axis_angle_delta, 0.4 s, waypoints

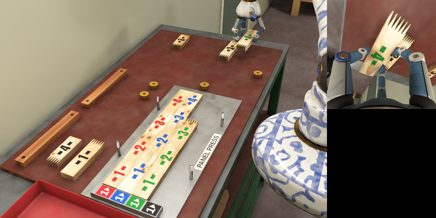R 413 -506 98, 0 -1 -100, 100 -5 0, 53, tips 0 -36 147, 28 18 147, -28 18 146. Base. Camera 89 835 722, 38 -72 -58, -90 -44 -3

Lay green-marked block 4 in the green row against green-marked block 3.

position: 0.1 15.1 0.3; rotation: 0.30 -0.42 0.85 1.2; gripper: 3.8; thumb: 0.0 0.7 -0.2; index: -0.5 -0.5 -0.1; middle: 0.4 -0.4 -0.1
base: 0.0 0.0 0.0
